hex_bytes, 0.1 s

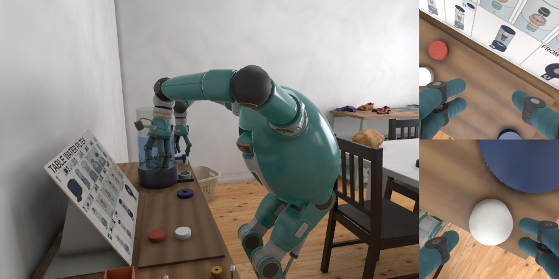R -147 374 1328, 0 100 0, -69 0 72, 63, tips 0 -41 146, 12 39 147, -12 39 147. L -176 263 788, -19 97 -16, -63 0 78, 48, tips 0 33 146, 12 -33 146, -12 -32 147. Base. Camera 438, 0 23 97, 100 2 0

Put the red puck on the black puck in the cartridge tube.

8008008008008008007F780080080080080080080080080083473E8EE8258327A69CC800800800800800800800800800800800800
